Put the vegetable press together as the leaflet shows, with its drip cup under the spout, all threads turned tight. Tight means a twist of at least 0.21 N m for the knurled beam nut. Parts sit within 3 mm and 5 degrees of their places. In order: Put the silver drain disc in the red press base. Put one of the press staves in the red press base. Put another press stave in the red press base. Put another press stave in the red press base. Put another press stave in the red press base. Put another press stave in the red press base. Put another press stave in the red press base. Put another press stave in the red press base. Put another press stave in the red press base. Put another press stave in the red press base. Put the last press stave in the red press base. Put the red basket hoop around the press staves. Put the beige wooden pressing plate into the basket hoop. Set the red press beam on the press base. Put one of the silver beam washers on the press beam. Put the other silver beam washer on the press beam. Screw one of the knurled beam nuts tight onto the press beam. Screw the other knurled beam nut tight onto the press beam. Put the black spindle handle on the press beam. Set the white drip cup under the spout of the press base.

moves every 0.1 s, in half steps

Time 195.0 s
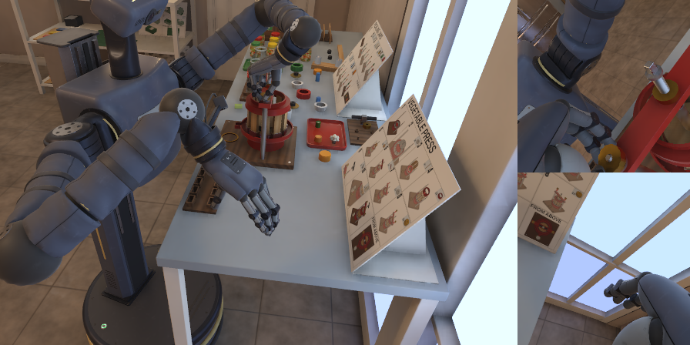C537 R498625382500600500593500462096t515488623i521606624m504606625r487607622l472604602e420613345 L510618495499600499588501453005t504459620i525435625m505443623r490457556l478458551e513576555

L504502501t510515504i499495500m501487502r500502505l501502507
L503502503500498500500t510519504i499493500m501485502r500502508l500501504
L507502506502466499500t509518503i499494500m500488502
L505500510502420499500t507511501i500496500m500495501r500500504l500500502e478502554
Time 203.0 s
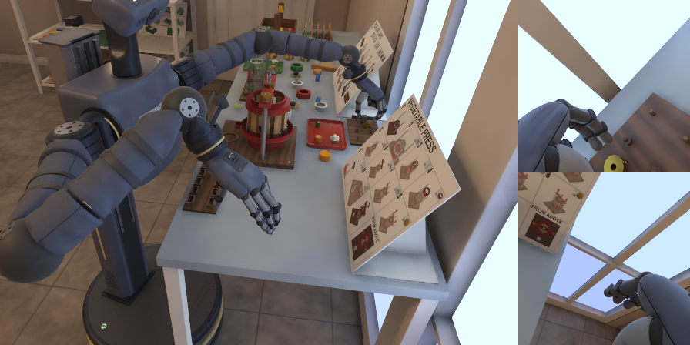C537 R499625382500600500593500462096t515488623i521606624m504606625r487607622l472604602e421613345 L606663553499600499406499535039t515480624i523426625m506426625r490460566l479461560e508609586

L512526503501490498500
L502508501
hold
hold
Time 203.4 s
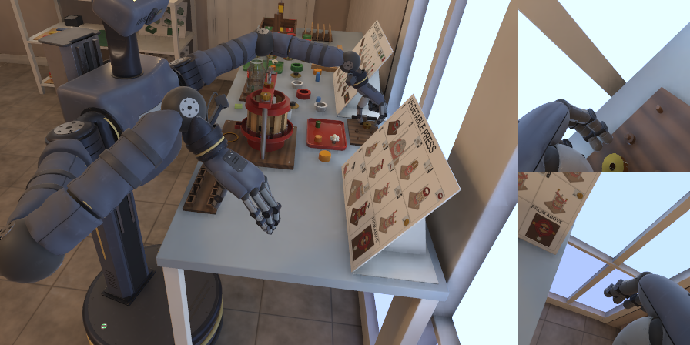C537 R499625382500600500593500462096t515488623i521606624m504606625r487607622l472604602e421613345 L607666553500600499405500530039t515480624i523426625m506426625r490460566l479461560e509610585

hold
hold
L501500498
hold
L501500498
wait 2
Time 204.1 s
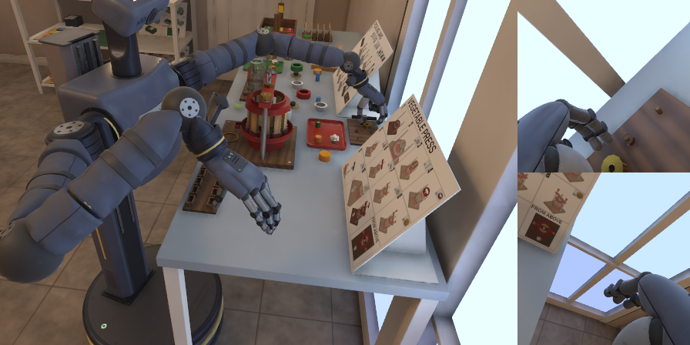C537 R499625382500600500593500462096t515488623i521606624m504606625r487607622l472604602e421613345 L607666553500600499405500530039t515480624i523426625m506426625r490460566l479461560e509610585

L497508503
L494514505502498499500
L496518505
L499516502t500496500i500504500m500505500
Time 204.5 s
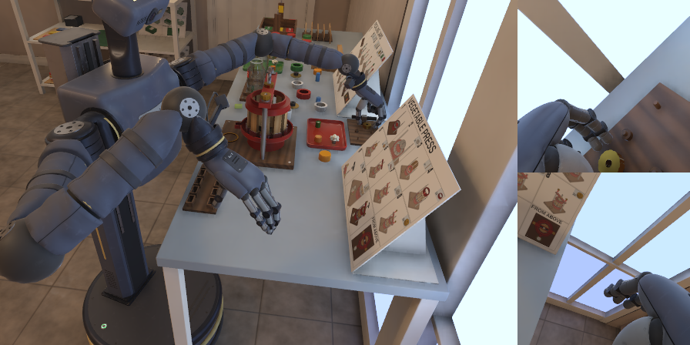C537 R499625382500600500593500462096t515488623i521606624m504606625r487607622l472604602e421613345 L607669554500600500404500530039t515480624i523426625m506426625r490460566l479461560e509610586

L500510500t500495500i500505500
Lt500495500i500505500m500505500
Lt500495500i500505500m500505500
Lt500496500i500505500m500505500
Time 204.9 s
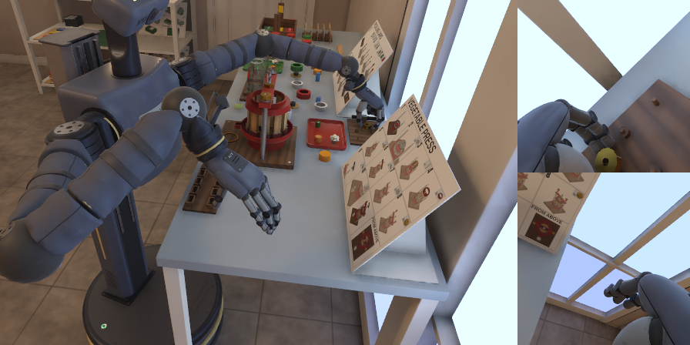C537 R499625382500600500593500462096t515488623i521606624m504606625r487607622l472604602e421613345 L607670554500600500404500530028t515475625i523432625m506432626r490460566l479461560e509611586

L500500500t500495500i500505500m500506500
Lt500500499i500505500m500501500
Lt500497499i500501500m500502499
Lt500492498i500502499m500504498r500500499l500499498
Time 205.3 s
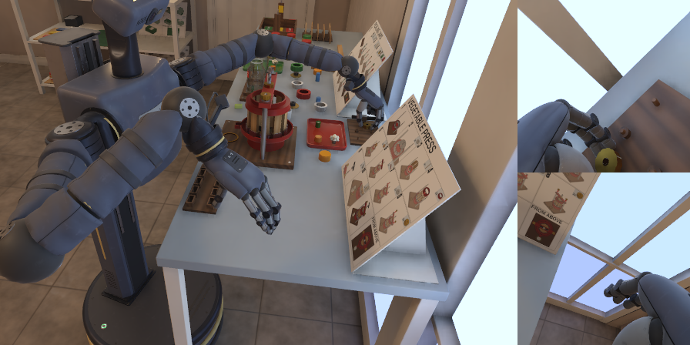C537 R499625382500600500593500462096t515488623i521606624m504606625r487607622l472604602e421613345 L607670554500600500404500530025t515475624i524436626m506435626r490460566l479461560e509611586

Lt501490498r500500497l500500497
Lt501492499m500503499
Lr500500497l500500497
Lr500500497
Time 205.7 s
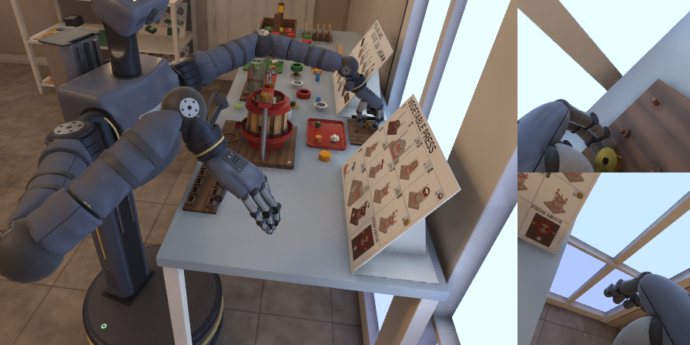C537 R499625382500600500593500462096t515488623i521606624m504606625r487607622l472604602e421613345 L607670554500600500404500530023t515473625i524435625m506435626r490460563l479461557e509611586

Ll501499498
L500496500r499499497l501499498
L498476499l500499498
L492454500t500493498i499503499
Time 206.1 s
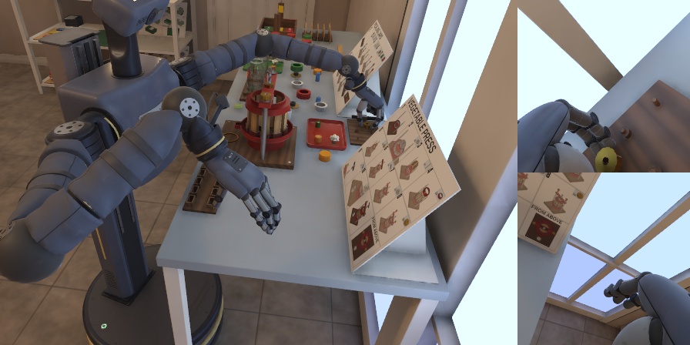C537 R499625382500600500593500462096t515488623i521606624m504606625r487607622l472604602e421613345 L607669554500600500404500530023t515473625i524435625m506435626r490459559l479460554e508610586

L463434498500502500500m500504498r500499498l500499499
L433422495500504500500t500492498l500499499
L410422495500506500500i500504499m500505498l500499499
L398428493499506502500t501491498r500499499l500500499
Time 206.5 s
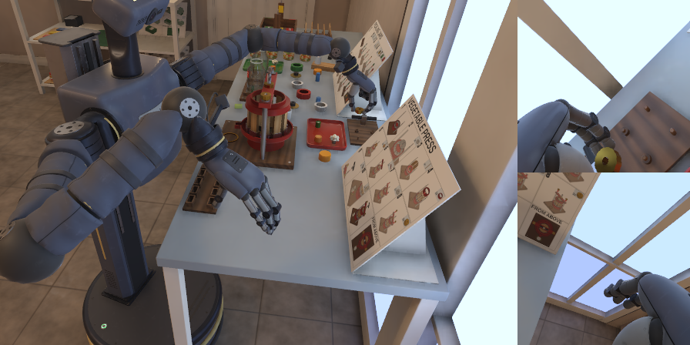C537 R499625382500600500593500462096t515488623i521606624m504606625r487607622l472604602e421613345 L594653553501600500405501532023t515473624i524435625m506435625r490458557l478458552e499610595

L394430492499506502500r500499499l500500499
L392430491499506502500r500499499
L392430491501506502500
L394430492501506502500
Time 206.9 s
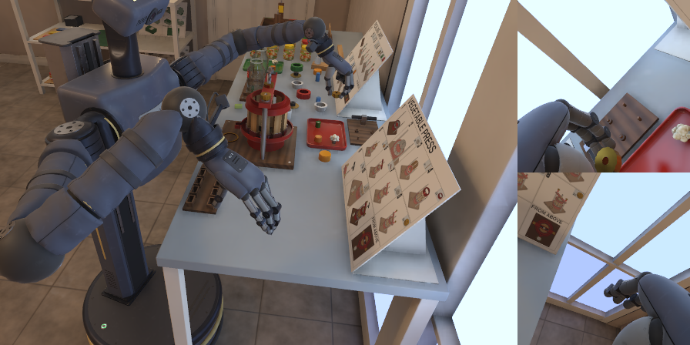C537 R499625382500600500593500462096t515488623i521606624m504606625r487607622l472604602e421613345 L571637551501600500407501536023t515473624i524435625m506435625r490457556l478458551e486617603

L394430492499506502500
L392432491499508502500
L392430491501508502500
L395430490501506504500
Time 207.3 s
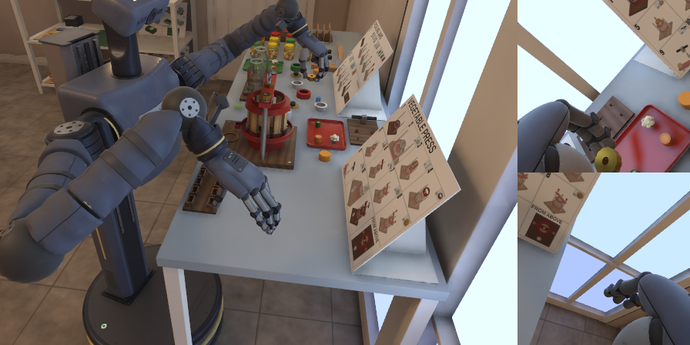C537 R499625382500600500593500462096t515488623i521606624m504606625r487607622l472604602e421613345 L547622549502600500409501541023t515473624i524435625m506435625r490457556l478458551e481621606

L395430490499506504500
L394432492499506502500
L398442491501506502500
L412460493501506502500
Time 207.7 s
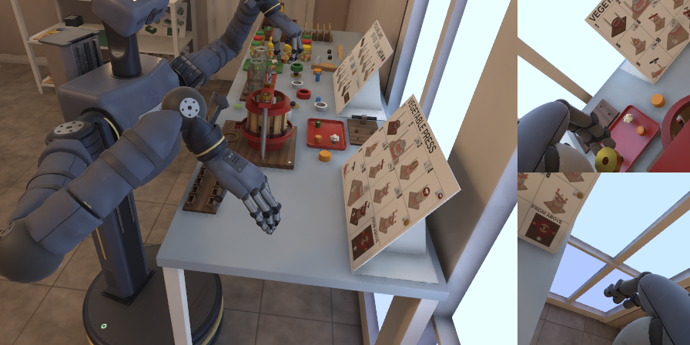C537 R499625382500600500593500462096t515488623i521606624m504606625r487607622l472604602e421613345 L525608547501600500410501544023t515473624i524435625m506435625r490457556l478458551e480620606

L447498495
L480530496
L496528499499502504500
hold
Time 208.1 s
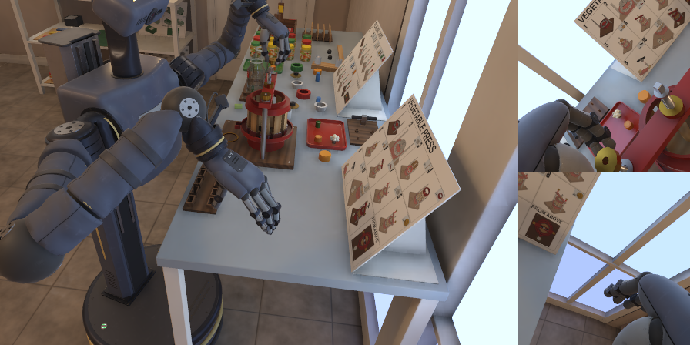C537 R499625382500600500593500462096t515488623i521606624m504606625r487607622l472604602e421613345 L518611546500600500411500546023t515473624i524435625m506435625r490457556l478458551e478623607

hold
hold
hold
hold
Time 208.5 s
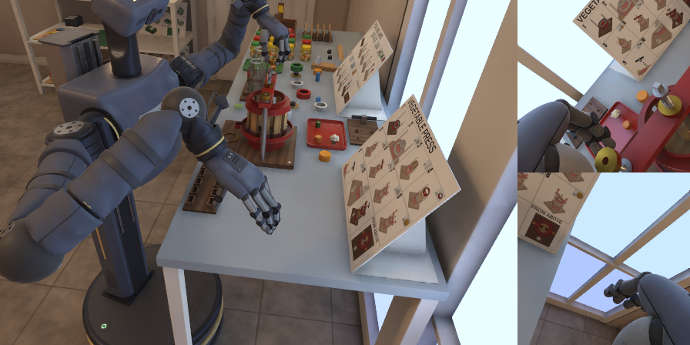C537 R499625382500600500593500462096t515488623i521606624m504606625r487607622l472604602e421613345 L518611546500600500411500546023t515473624i524435625m506435625r490457556l478458551e478623607

L499504502
L499508502
L500510500
L500512500
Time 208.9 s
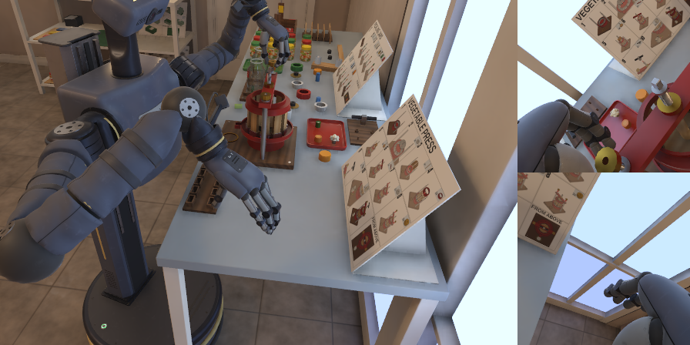C537 R499625382500600500593500462096t515488623i521606624m504606625r487607622l472604602e421613345 L517612547500600500411500546023t515473624i524435625m506435625r490457556l478458551e478624608

L500512500
L500510500
L500510500
L498510499
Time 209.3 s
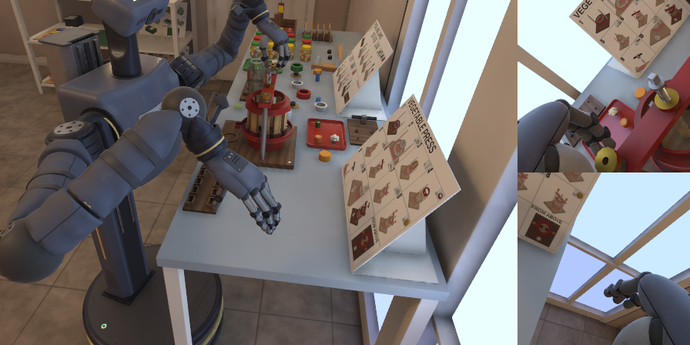C537 R499625382500600500593500462096t515488623i521606624m504606625r487607622l472604602e421613345 L518615547500600500411500546023t515473624i524435625m506435625r490457556l478458551e476626608

L498510499
L500510500
hold
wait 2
L500504500t501493498i499503499m500503499
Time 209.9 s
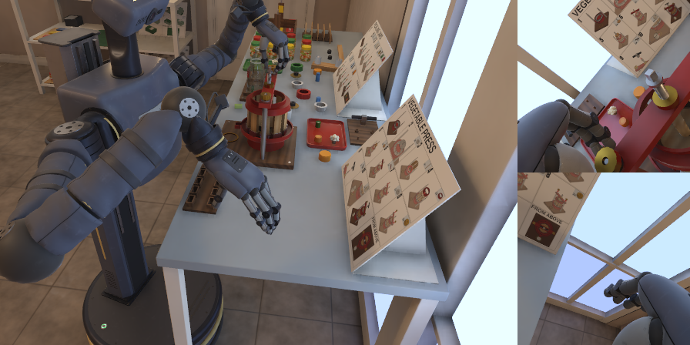C537 R499625382500600500593500462096t515488623i521606624m504606625r487607622l472604602e421613345 L517617547500600500411500546023t516473624i524435625m506435625r490457556l478458551e475627608

L501504504t500498500i500501500m500501500
L502504523t500501500i500499500m500499500
L500504535t500502500i500498500m500498500
L482502499t500504500i499499499m500496500
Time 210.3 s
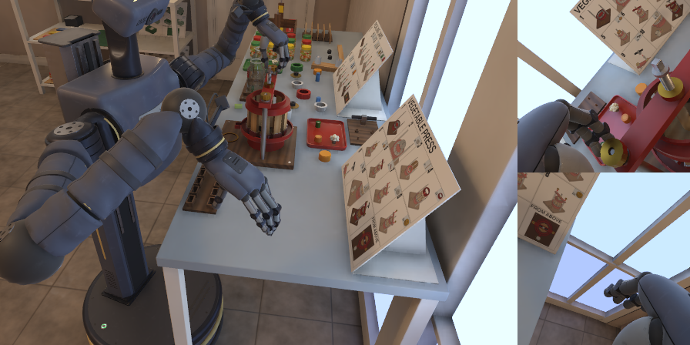C537 R499626382500600500593500462096t515488623i521606624m504606625r487607622l472604602e421613345 L518617550500600500411500546029t516474624i525427626m506433625r490457556l478458551e474629608

L468500453t500504500i499502499m500496500
L487500444i499504499
L516500467
L538498519r500501502l500500501
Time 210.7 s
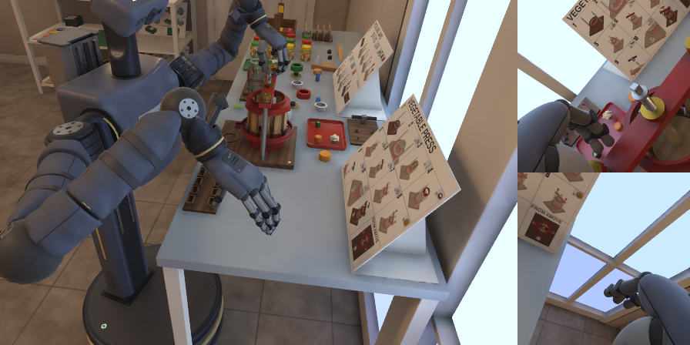C537 R499625382500600500593500462096t515488623i521606624m504606625r487607622l472604602e421613345 L517617542500600501411500546032t516477624i524431625m506430625r490457556l478458551e477624608

L542500564i500499500
L511502564t498499500m500499500r500502506l501503503
L478502531t495495499l501503503
L459498476r500501504l500501502
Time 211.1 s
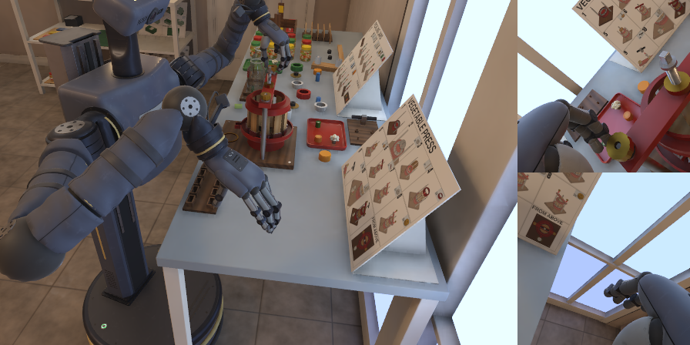C537 R499625383500600500593500462096t515488623i521606624m504606625r487607622l472604602e421613345 L519617552500600499411500546033t515478624i524430625m506429625r490459562l478461554e473629609

L459498434t500499500r500500502l500500502
L487500438r500500502
L519500470i500502500m500504499r500500502l501500502
L539500524e503508497
